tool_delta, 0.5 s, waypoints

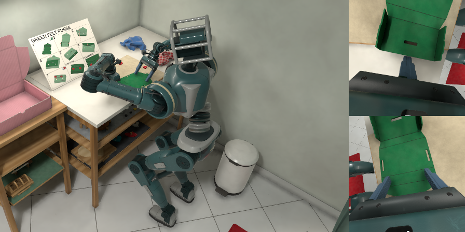R -43 1125 1686, -42 78 -47, -75 0 66, 90. L -197 1111 1513, 13 98 15, 74 0 -67, 0. Base. Camera 1154, 9 64 76, 99 -14 0

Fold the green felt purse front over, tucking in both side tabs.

R497500504499499499501 L531499482500520500501 B500500500
